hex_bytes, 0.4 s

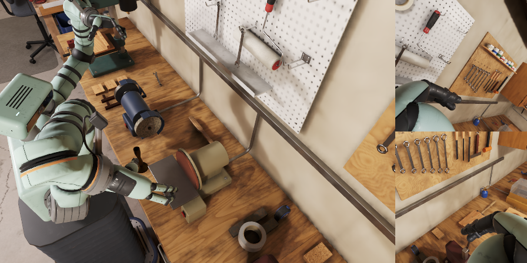R -88 472 283, 23 74 63, 79 23 -56, 81, tips 13 -10 103, 18 89 104, 3 90 105. L -288 464 785, 19 17 -97, -98 -1 -19, 81, tips 13 10 103, 18 -89 104, 3 -89 105. Camera 1252, 0 76 65, 100 0 0

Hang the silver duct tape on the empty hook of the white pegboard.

80687589A7B27957BB27680088D80D80077380D8007668007FC7FD7FF800800800000800800800800800800800800800
